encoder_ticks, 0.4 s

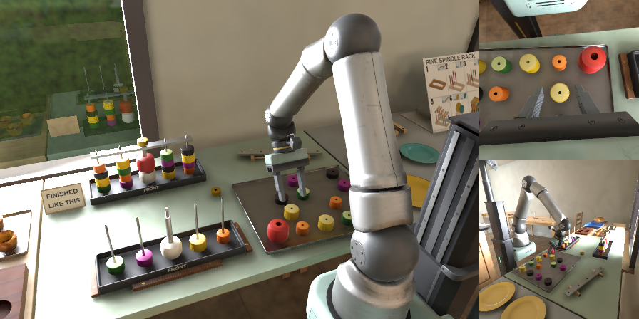R joints 97 29 6 113 -4 68 1, 23 -357 81, 0 50 -87, 100 0 0, 55. Torso joints 470. Base. Camera 467 358 718, -31 -79 -53, -93 36 1
3153,2379,2119,3333,2006,2824,2064,55,470,0,0,2048

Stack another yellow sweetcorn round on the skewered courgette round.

3162,2420,2130,3339,1994,2778,2075,55,470,0,0,2048
